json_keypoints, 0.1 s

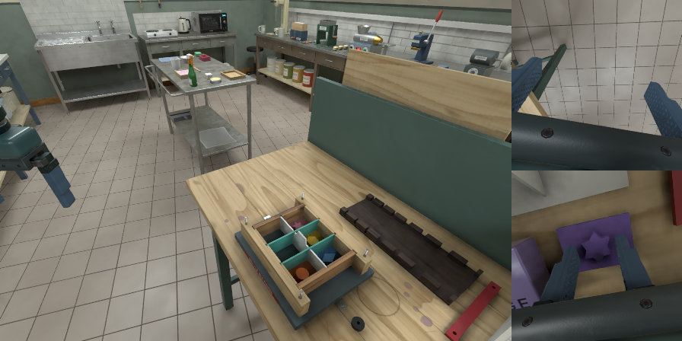R 367 -645 29, -8 16 -98, 88 48 0, 39. L 421 371 316, 1 0 -100, 0 100 0, 110. Base. Head 0 36. Camera 117 0 593, 81 0 -59, 0 -100 0
{"right": {"points": [376.6, -663.8, 147.4, 340.5, -659.0, 29.3, 392.6, -630.3, 29.5]}, "left": {"points": [420.2, 370.9, 435.5, 421.0, 435.7, 315.4, 421.3, 305.7, 315.6]}, "base": [0.0, 0.0, 0.000], "head": [-0.002, 0.628]}

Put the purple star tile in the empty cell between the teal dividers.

{"right": {"points": [376.4, -664.3, 139.8, 340.3, -659.6, 21.6, 392.5, -631.0, 21.8]}, "left": {"points": [420.5, 371.0, 435.7, 421.3, 435.8, 315.6, 421.5, 305.8, 315.8]}, "base": [-0.2, -0.1, 0.000]}
